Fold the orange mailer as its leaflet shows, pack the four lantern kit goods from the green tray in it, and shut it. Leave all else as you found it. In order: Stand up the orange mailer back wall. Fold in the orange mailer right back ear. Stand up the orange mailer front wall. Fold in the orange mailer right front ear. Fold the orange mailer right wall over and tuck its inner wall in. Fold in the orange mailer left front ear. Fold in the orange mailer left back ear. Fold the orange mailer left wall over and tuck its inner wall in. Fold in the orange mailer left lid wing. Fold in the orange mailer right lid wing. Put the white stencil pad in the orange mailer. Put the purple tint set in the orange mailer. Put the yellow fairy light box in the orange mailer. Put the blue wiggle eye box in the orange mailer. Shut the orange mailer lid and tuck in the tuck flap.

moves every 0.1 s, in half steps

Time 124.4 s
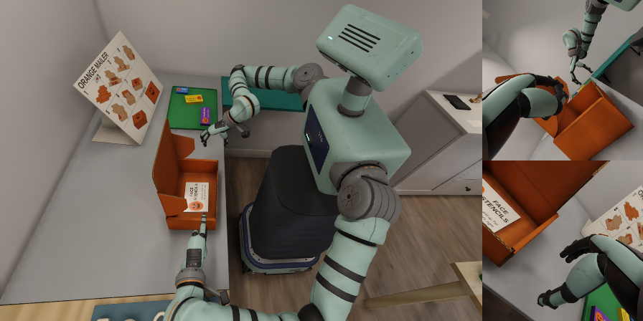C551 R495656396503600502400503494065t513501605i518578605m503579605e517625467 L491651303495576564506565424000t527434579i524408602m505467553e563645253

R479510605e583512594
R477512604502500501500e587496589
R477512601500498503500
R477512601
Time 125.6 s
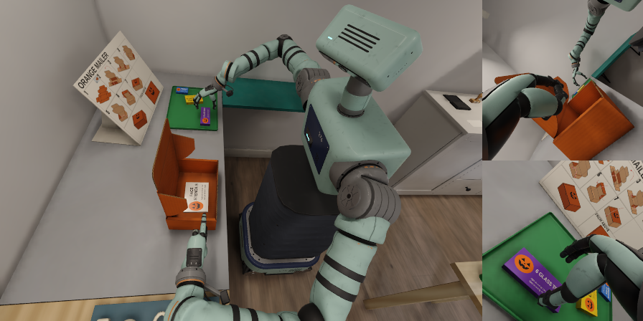C551 R480664458500600500401500490065t513501605i517578605m503579605e562603503 L491651303495576564506564424000t527434579i524408602m505467553e563645253

hold
hold
hold
hold
R503498500
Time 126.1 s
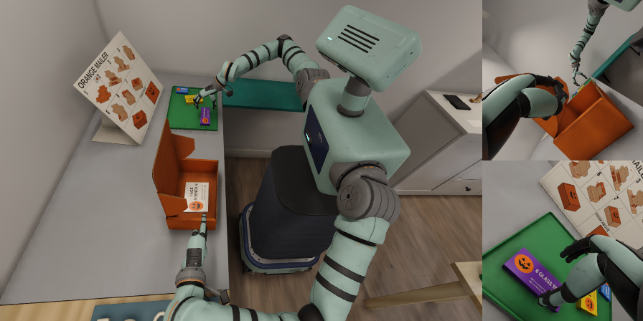C551 R480664458500600500400500490065t513501605i517578605m503579605e562603503 L491651303495576564506564424000t527434579i524408602m505467553e563645253

R504500498
hold
hold
hold
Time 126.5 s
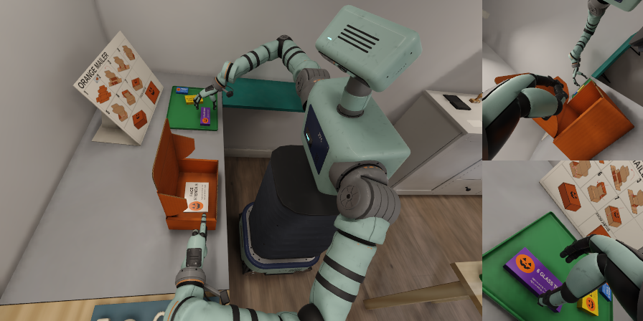C551 R480665457500600500400500490065t513501605i517578605m503579605e562604503 L491651303495576564506564424000t527434579i524408602m505467553e563645253

R501520498
R501544498500502500500
R503552500500504500500
R503550500
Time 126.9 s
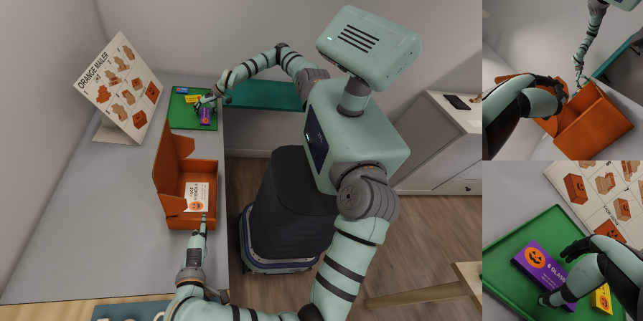C551 R480673457500600500400500492065t513501605i517578605m503579605e562612502 L491651303495576564506564424000t527434579i524408602m505467553e563645253

R503528500
R503506500
hold
Rt500502500i500498500m500497500
Rt500507500i500492500m500492500
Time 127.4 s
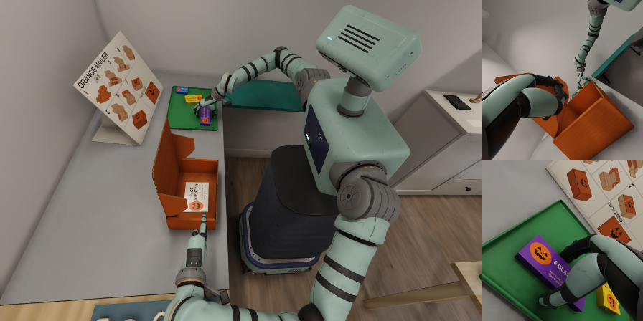C551 R480677457500600500400500492064t513501605i517578605m503578605e563615501 L491651303495576564506564424000t527434579i524408602m505467553e563645253

Rt500511500i500489500m500488500
Rt500511500i500489500m500488500
Rt500510500i500490500m500490500
Rt500503500i500495500m500495500
